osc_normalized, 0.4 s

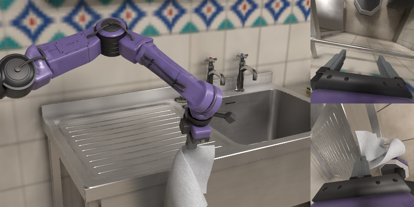R -73 -701 134, 49 -12 -87, -85 15 -50, 2. L 552 -6 351, 0 0 -100, 0 100 0, 94. Camera -1068 -110 683, 85 -40 -34, -43 -90 0

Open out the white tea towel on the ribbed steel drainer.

[0.000, 0.000, 0.000, 0.000, 0.000, 0.000, 0.88, 0.000, 0.000, 0.000, 0.000, 0.000, 0.000, -1.00]
